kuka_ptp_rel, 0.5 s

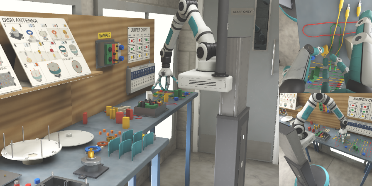R joints 37 35 109 1 36 3, 460 -300 103, 0 1 -100, 75 -66 -1, 25, tips 0 -20 146, 111 -36 131, 12 17 147, -12 16 147, -112 -37 129. Torso joints 778. Base. Camera -515 1938 540, 46 -87 -19, -88 -47 0

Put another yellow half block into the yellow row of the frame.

PTP_REL {A1 1.64, A2 3.68, A3 -3.22, A4 -0.48, A5 -0.83, A6 -3.50}
GRIP(24.9)
